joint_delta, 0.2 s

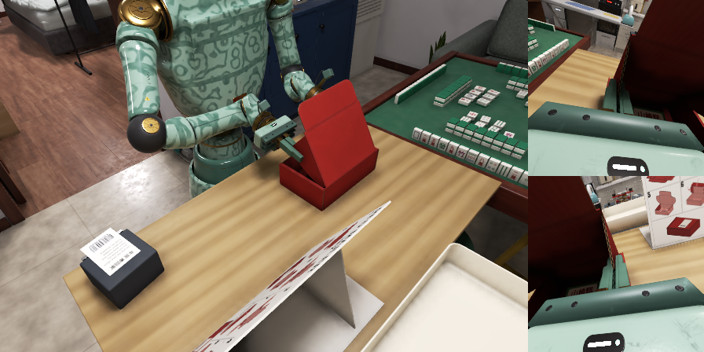R joints 61 33 -94 118 8 -108 132, 526 -109 907, 97 -3 -24, -4 -100 -3, 3. L joints 14 12 -39 117 -24 -66 70, 530 102 908, 97 1 -23, 1 -100 2, 2. Torso joints 297. Base. Camera 995 -633 1442, -58 49 -65, 68 73 -5

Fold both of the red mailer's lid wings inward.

R500500498498498503500517 L501501501503510499497498 B500500500
